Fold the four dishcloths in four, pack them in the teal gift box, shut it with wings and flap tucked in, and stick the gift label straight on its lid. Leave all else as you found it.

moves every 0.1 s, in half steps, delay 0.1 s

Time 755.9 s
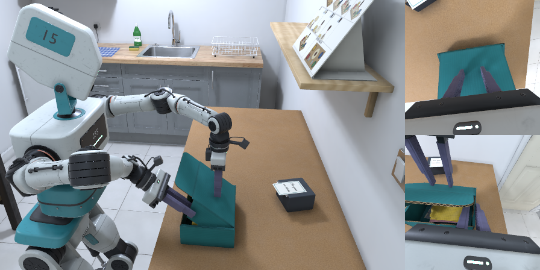C527 R500680466579561493488504401017e444599407 L520678491500600500491500400050e468613546

R494494501
R481486500498500503500
R471478501495500504500
R467472501494500506500
R472474488496500510500
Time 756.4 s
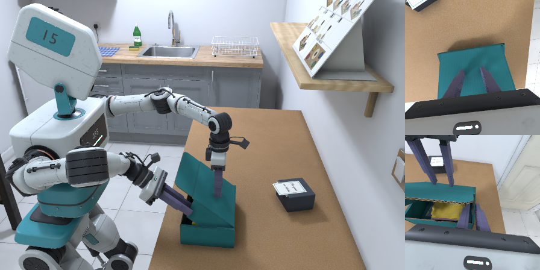C527 R496678466578562492488502401017e442596407 L520678491500600500491500400050e468613546

R482478472501498514500
R489482460501496517500e441484443
R491482457502496520500
R492476463502498520500
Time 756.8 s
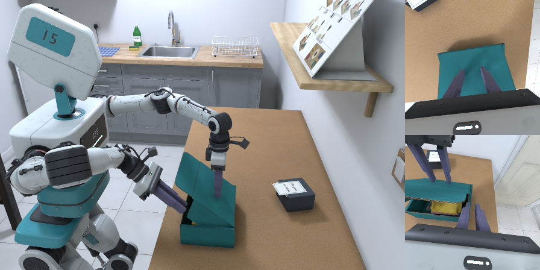C527 R491673460572569493490500401017e434592399 L520678491500600500491500400050e468613546

R493464477501498522500
R492456490502500520500
R493458496501500517500
R495470497502500513500
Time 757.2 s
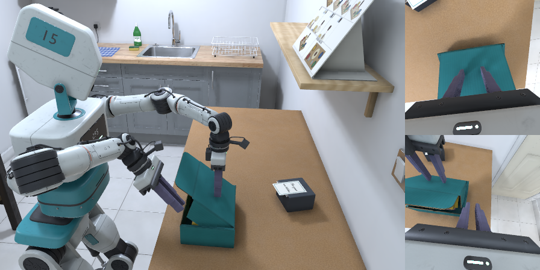C527 R490665455560580495491500400017e423590391 L520678491500600500491500400050e468613546

R498486499
hold
hold
R496484502499500502512e494486506
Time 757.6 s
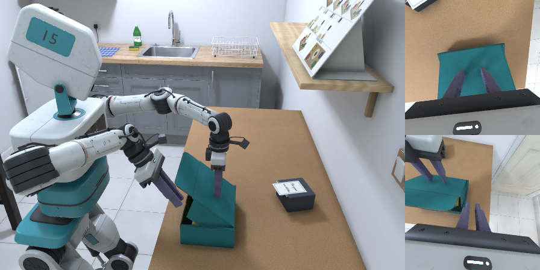C527 R489661455556583495491501400017e421589391 L520678491500600500491500400050e468613546

R495464504500500504524e489480507
R497456505500500507500e490484505
R498458508502500508526e495486511
R500466526500500507500
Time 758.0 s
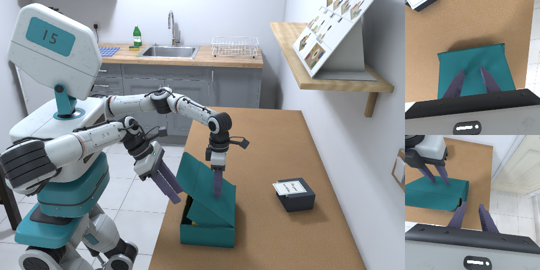C527 R488655455553585495491500400041e420586392 L520678491500600500491500400050e468613546

R503476549499500506517
R506482574501500506500
R509486588501500506516
R508490582e536474576
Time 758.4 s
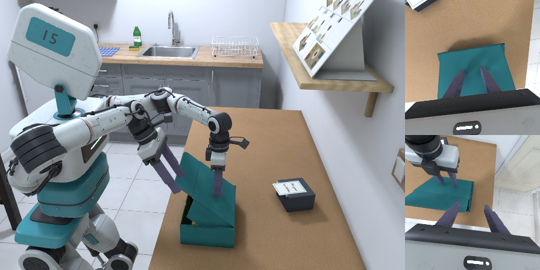C527 R489649466549587496491500400074e424581401 L520678491500600500491500400050e468613546

R505496571501500503500e526480565
R503502549
R503514530
R501520517
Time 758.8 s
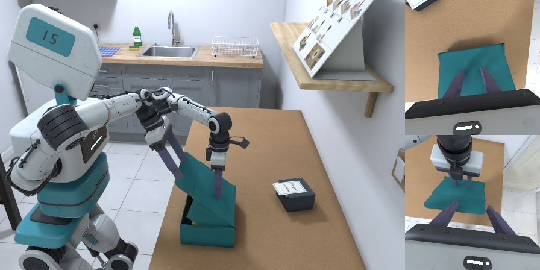C527 R490648481546588495491500400090e431577415 L520678491500600500491500400050e468613546

R498522511
R496520507
R492516502
R490514501
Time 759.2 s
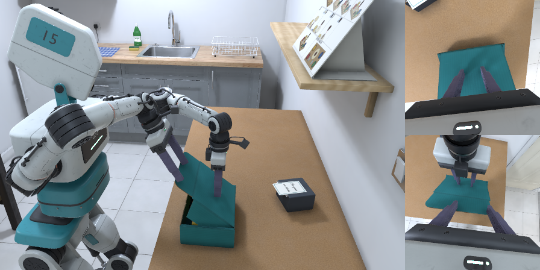C527 R490652484547588496491500400090e433577417 L520678491500600500491500400050e468613546

R490514501
R490516501
R491518499
R493518500
